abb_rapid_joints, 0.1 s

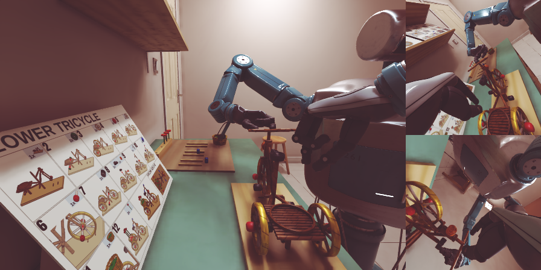R joints 17 125 -26 127 -141 -66 141, 437 -227 1006, 72 69 -6, -69 72 5, 16, tips 15 25 124, 15 69 125, 6 43 74. L joints 115 10 -75 60 127 -74 -55, 577 -65 996, 0 -26 -97, 26 93 -25, 0, tips 15 -37 124, 16 -57 126, 6 -44 74. Torso joints 136. Base. Camera 923 10 1121, -69 -67 -25, -69 72 -1
T_ROB_R: MoveAbsJ [17.5,125.3,-25.6,126.6,-141.3,-66.0,141.4], vmax, fine, tool0;
T_ROB_R: g_MoveTo 16.4;
T_ROB_R: Set_thumb [15.4,24.8,124.0];
T_ROB_R: Set_index [15.3,68.9,125.4];
T_ROB_R: Set_middle [6.4,43.5,73.9];
T_ROB_L: MoveAbsJ [114.6,9.8,-74.7,59.5,126.9,-73.7,-55.4], vmax, fine, tool0;
T_ROB_L: g_MoveTo 0.0;
T_ROB_L: Set_thumb [15.4,-36.8,124.2];
T_ROB_L: Set_index [15.9,-56.5,125.9];
T_ROB_L: Set_middle [6.2,-43.5,74.2];
Set_torso [135.7];
Set_base [0.0,0.0,0.0];

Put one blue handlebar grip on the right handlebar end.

T_ROB_R: MoveAbsJ [23.7,124.8,-32.4,127.0,-139.3,-70.6,140.1], vmax, fine, tool0;
T_ROB_R: g_MoveTo 16.7;
T_ROB_R: Set_thumb [15.5,25.1,124.0];
T_ROB_R: Set_index [15.2,67.9,125.5];
T_ROB_R: Set_middle [6.3,43.7,74.0];
T_ROB_L: Set_thumb [15.3,-36.9,124.2];
T_ROB_L: Set_index [15.4,-56.5,125.3];
T_ROB_L: Set_middle [6.2,-43.6,73.6];
Set_base [0.1,0.1,0.0];
